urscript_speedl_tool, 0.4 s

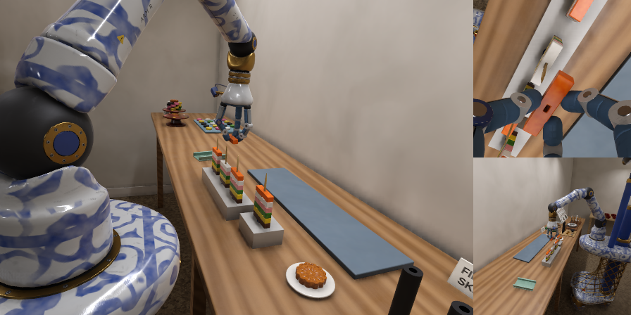R 6 192 785, -2 100 -1, 94 2 33, 19, tips 0 -19 147, 15 9 145, -14 9 145. Base. Camera 383, 2 31 95, 100 -7 0

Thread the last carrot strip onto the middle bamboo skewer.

speedl(in_tool([0.005, -0.005, 0.001, 0.03, 0.02, -0.01]), a=5)
rq_move(247)
set_thumb([0.000, 0.000, 0.000])
set_index([0.000, 0.000, 0.000])
set_middle([0.002, -0.001, -0.001])
set_base([0.000, 0.000, 0.000])
